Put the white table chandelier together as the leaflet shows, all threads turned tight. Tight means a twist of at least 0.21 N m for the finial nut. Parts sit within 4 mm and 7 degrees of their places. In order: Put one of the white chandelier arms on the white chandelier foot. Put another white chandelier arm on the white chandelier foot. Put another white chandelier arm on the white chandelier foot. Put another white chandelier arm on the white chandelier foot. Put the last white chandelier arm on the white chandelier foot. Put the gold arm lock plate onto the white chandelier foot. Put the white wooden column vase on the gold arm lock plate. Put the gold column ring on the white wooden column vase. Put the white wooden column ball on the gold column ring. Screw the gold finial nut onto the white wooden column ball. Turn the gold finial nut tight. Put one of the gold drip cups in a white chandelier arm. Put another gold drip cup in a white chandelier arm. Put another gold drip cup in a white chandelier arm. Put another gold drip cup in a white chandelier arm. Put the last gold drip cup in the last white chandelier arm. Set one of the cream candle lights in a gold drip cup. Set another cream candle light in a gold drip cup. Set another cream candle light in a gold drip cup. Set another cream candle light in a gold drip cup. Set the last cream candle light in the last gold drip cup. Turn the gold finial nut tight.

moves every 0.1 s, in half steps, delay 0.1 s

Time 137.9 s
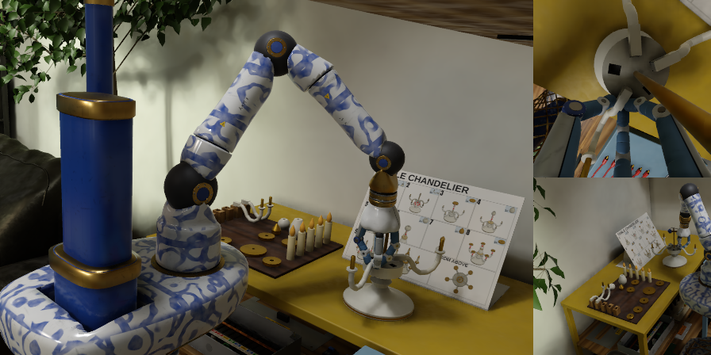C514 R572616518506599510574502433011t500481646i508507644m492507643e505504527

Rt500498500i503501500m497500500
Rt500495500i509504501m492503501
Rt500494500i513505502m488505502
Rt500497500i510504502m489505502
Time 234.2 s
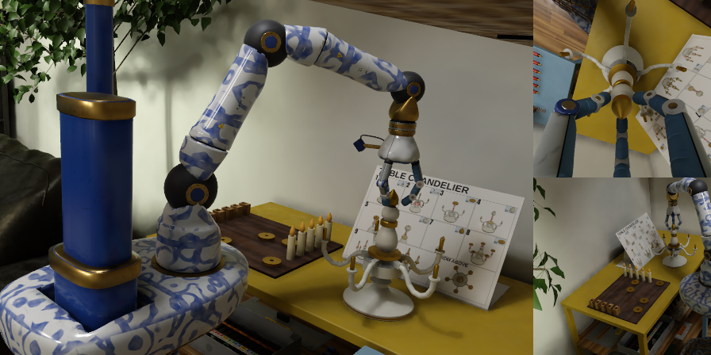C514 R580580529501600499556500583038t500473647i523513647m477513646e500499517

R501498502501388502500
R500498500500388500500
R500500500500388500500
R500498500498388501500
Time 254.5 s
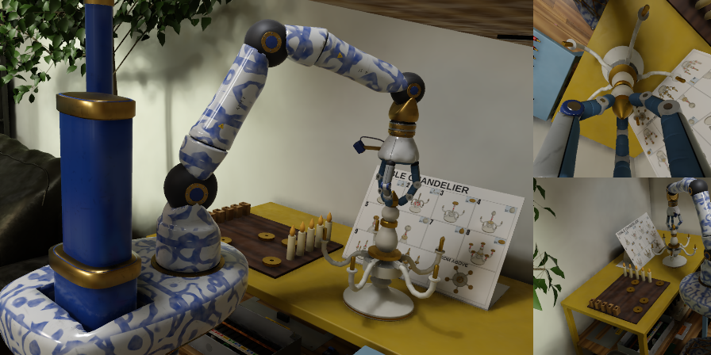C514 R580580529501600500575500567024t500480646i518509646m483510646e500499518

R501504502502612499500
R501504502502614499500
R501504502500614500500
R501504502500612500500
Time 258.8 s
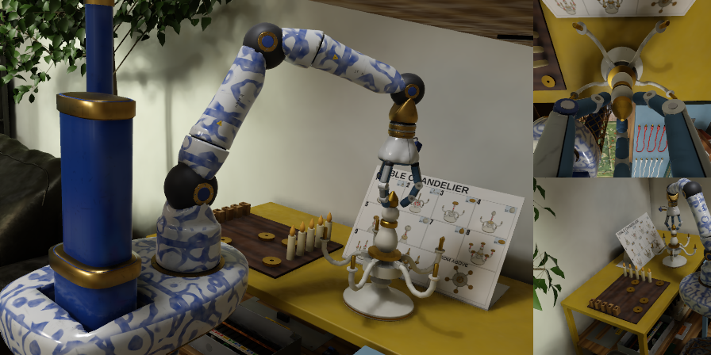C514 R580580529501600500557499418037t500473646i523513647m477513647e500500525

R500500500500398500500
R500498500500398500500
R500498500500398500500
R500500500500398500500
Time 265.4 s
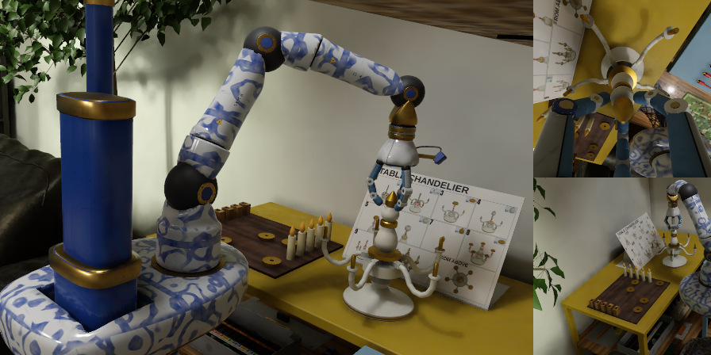C514 R580582529501600500428501430043t500471646i526515646m475515646e499502531

R500480500
R500458500t500499500m500499500
R500430500500496500500
R498412501500492500500t500497500i502501500m498501500
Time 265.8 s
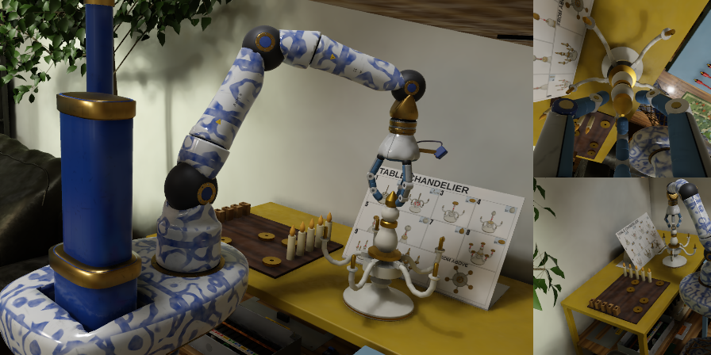C514 R580573529501600500429501430044t500470646i526515647m474515647e498501530

R494422508500488500500t500492500i507504500m493504500
R490446519500482500500t500489500i510506500m490506500
R482482538500476503500t500491500
R472516551500474503500
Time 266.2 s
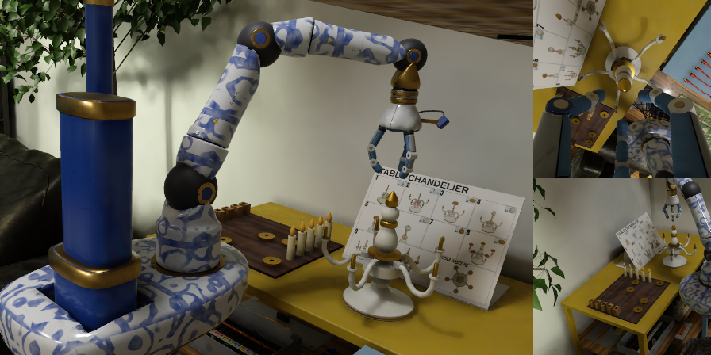C514 R577561534501600500439500421064t500460647i535520647m466520647e495499528

R461544563500470500500
R455560571500466500500
R449568570500464500500
R444570567500464500500
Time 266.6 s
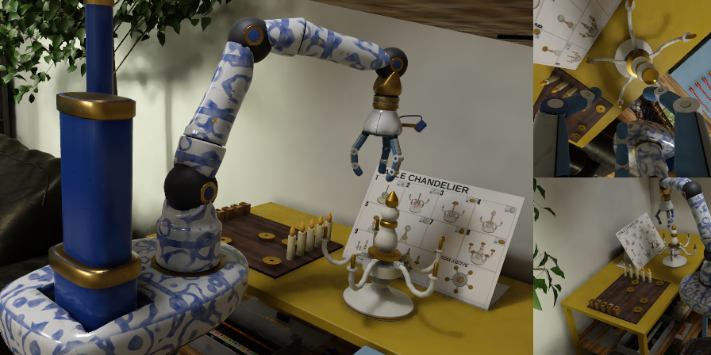C514 R569571546500600500457500410068t500458647i536521647m464521647e489497529

R439568561502464499500
R435570556503464500500
R432570550501464502500
R429570545500464500500
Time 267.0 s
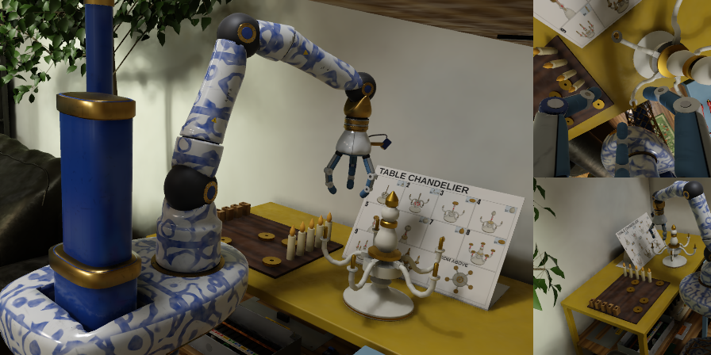C514 R555587559501600500483500401068t500458647i536521647m464521647e484496529

R425568541500462500500
R421568533501464502500
R419568527501464502500
R417568522501464502500
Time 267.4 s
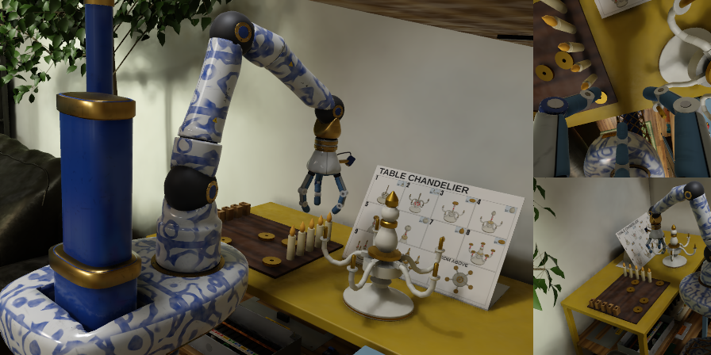C514 R539602567500600500510500401068t500458647i536521647m464521647e480495530

R416568517500466500500
R418570513500466500500
R430578509501468502500
R445582506501472502500
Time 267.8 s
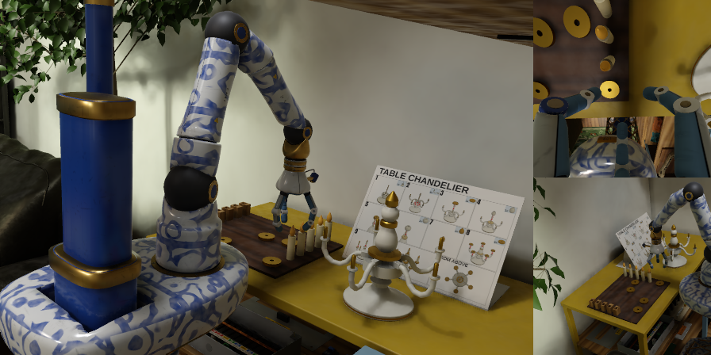C514 R521618571501600500536499407068t500458647i536521647m464521647e479496534

R468570503501480502500
R487550500503490500500
R499526498503496500500
R500508500500498500500
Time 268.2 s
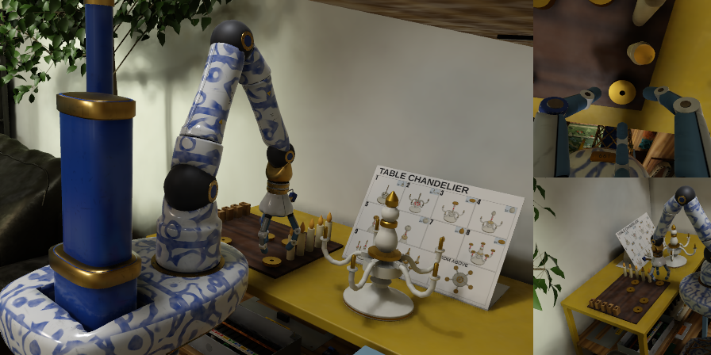C514 R515632571500600500548500412068t500458647i536521647m464521647e482500541

hold
hold
hold
R502498499
hold
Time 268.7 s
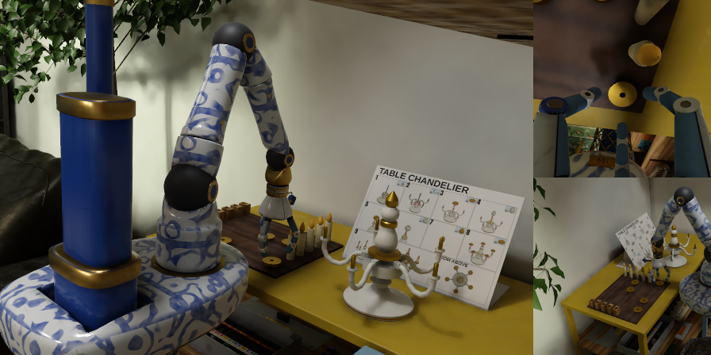C514 R515632571500600500548500412068t500458647i536521647m464521647e482500541

R502498499
hold
R501498502
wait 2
R500510500
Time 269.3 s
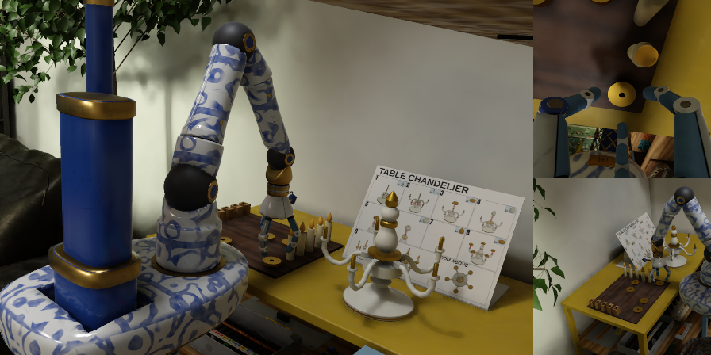C514 R515631571500600500548500412068t500458647i536521647m464521647e482500541

R500520500
R500532500
R500540500
R500536500
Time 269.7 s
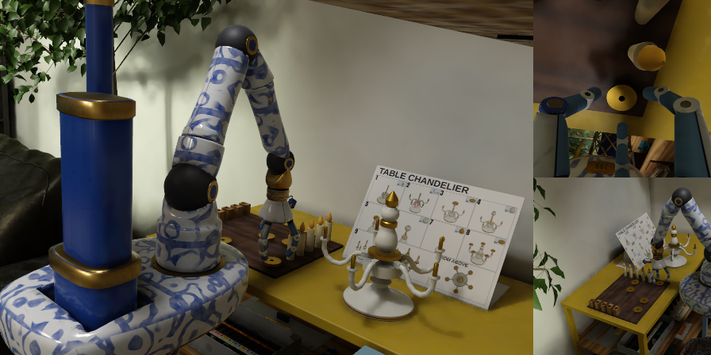C514 R515637571500600500548500412068t500458647i536521647m464521647e485503546

R500524500
R500512500
hold
R500500500
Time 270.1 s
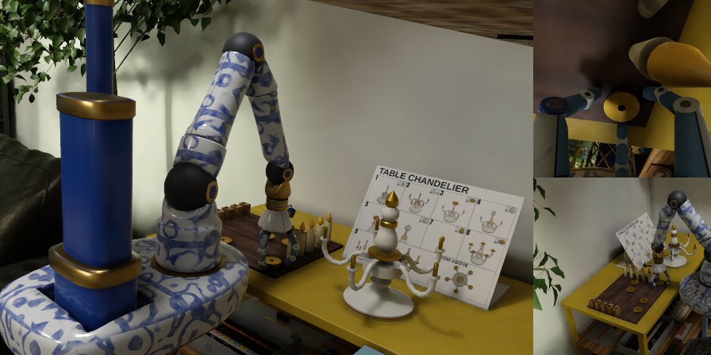C514 R515642571500600500548500412068t500458647i536521647m464521647e487505548

Rt500503500i498498500m502498500
Rt500505500i496497500m504497500
Rt500505500i496498500m504497500
Rt500505500i495498500m505498500
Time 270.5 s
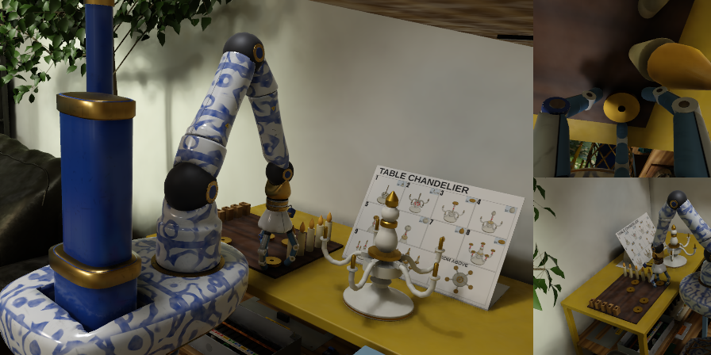C514 R515642571500600500548500412059t500463647i533519647m467519647e487505548

Rt500505500i495498500m505498500
Rt500505500i495497500m505498500
Rt500505500i496497500m504497500
Rt500505500i496497500m504497500
